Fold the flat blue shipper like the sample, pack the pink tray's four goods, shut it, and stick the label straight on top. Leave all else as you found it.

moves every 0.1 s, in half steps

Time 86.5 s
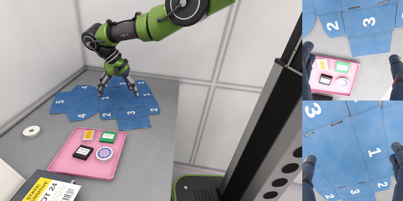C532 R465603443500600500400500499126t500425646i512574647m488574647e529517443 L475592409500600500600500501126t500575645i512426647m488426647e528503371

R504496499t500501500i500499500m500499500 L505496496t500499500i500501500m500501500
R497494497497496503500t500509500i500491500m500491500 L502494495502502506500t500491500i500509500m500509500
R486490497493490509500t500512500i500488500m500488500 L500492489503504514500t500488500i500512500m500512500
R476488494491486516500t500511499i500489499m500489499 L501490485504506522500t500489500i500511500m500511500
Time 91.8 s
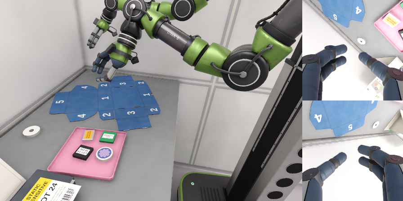C532 R434563486456571446527453416019t500481646i512517647m488517647e544513471 L463563397433572518528547416020t500519645i512482647m488482647e568537358

B473489458
B485494476
L485508489502500499500
hold
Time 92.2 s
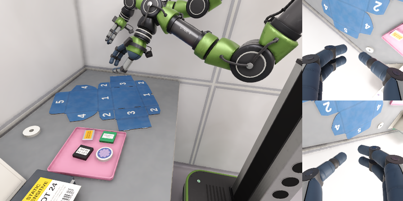C532 R448562500452571448522453415019t500481646i512517647m488517647e557511480 L471562409433571521522547414020t500519645i512482647m488482647e573536365

R486508491
hold
hold
hold
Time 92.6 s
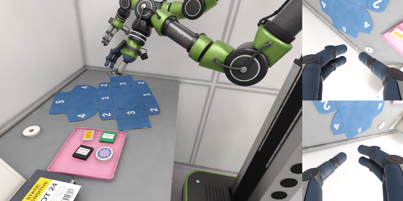C532 R445563499453572448522453415019t500481646i512517647m488517647e557512480 L469563408434572522523547415020t500519645i512482647m488482647e572536364

hold
hold
hold
hold
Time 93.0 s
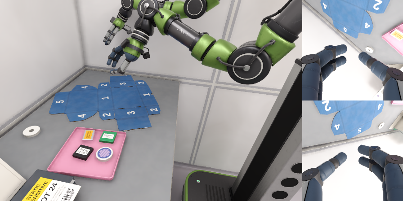C532 R446563499453571448522453415019t500481646i512517647m488517647e557512480 L470563409434571522523547415020t500519645i512482647m488482647e573536365

hold
hold
L506496500
R506498498 L504500499
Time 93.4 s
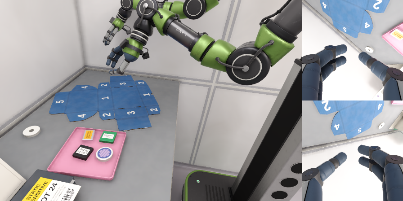C532 R446563499453571448522453415019t500481646i512517647m488517647e557512480 L470563409433571522522547415020t500519645i512482647m488482647e573536365

R501508497e493504503 L501510497e494510502
R499522496e494518500 L499524496e494524502
R500538496e494536502 L500540496e496540501
R501550497e496546501 L501552497e498548501
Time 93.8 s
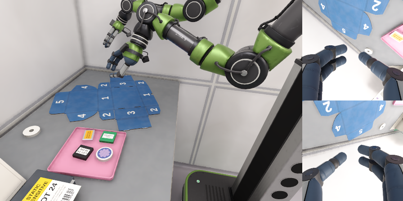C532 R446567499453571448522453415019t500481646i512517647m488517647e556515480 L469568409434572522523547415020t500519645i512482647m488482647e573539365

R503562497e496548501 L504562499e500554500
R504564499e494550502 L504564499e498554501
R504560499e494550502 L504560499e498554501
R504554499e494550502 L501556497e496554501
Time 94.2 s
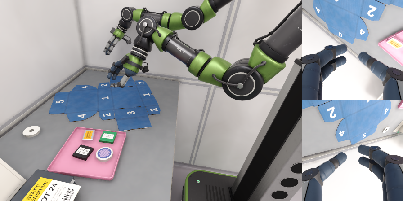C532 R446578499453571448522453415019t500481646i512517647m488517647e556524480 L470578409433571522522547415020t500519645i512482647m488482647e573548364

R501552497e496550501 L501556497e496554501
R501554497e496550501 L501556497e496554501
R501554497e496550501 L501556497e496554501
R503552497e496550501 L501552497e496554501
